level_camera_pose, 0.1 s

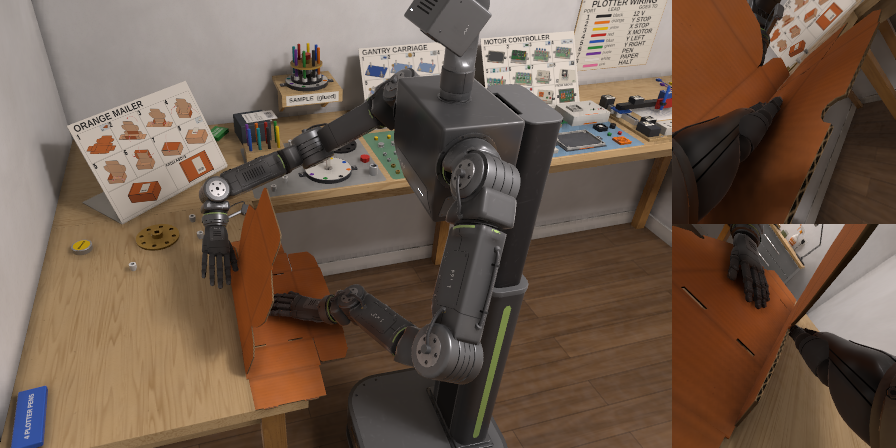R -278 896 1063, -9 98 -18, 25 -15 -96, 25, tips 41 88 64, 23 121 81, 3 129 85, -15 121 82, -34 105 70. L -89 961 957, -36 92 14, 85 39 -35, 25, tips 47 -87 63, 22 -120 81, 4 -129 85, -15 -121 82, -34 -103 71. Base. Camera 1769, 0 57 82, 100 -1 0
R431724516491598482525485404025t500500500i500500500m500500500r500500500l500500500 L478740489464592514585539465025t500500500i500500500m500500500r500500500l500500500 B500500500

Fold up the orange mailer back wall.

R423725515502598483521483404025t504500499i500499501l500500501 L478743489468594513587534465010i500507507m499514513r501505506l500501500
